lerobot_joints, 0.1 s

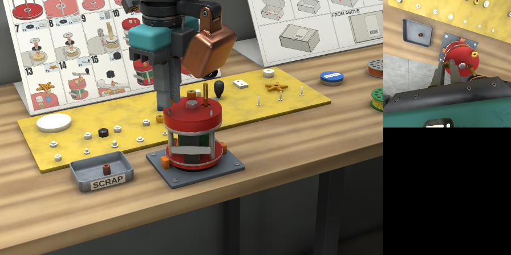R joints -32 4 100 0 76 -157, 597 339 131, 0 0 -100, 16 -99 0, 14. Base. Camera -62 898 515, 66 -60 -45, -69 -73 -3
{"j1.pos": -32.3, "j2.pos": 4.3, "j3.pos": 100.0, "j4.pos": 0.1, "j5.pos": 75.7, "j6.pos": -157.1, "grip.pos": 12, "forward.pos": 0.0, "left.pos": 0.0, "turn_left.pos": 0.0}

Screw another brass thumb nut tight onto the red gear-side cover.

{"j1.pos": -32.2, "j2.pos": 4.4, "j3.pos": 100.3, "j4.pos": 0.1, "j5.pos": 75.4, "j6.pos": -157.0, "grip.pos": 8, "forward.pos": -0.1, "left.pos": 0.1, "turn_left.pos": 0.0}
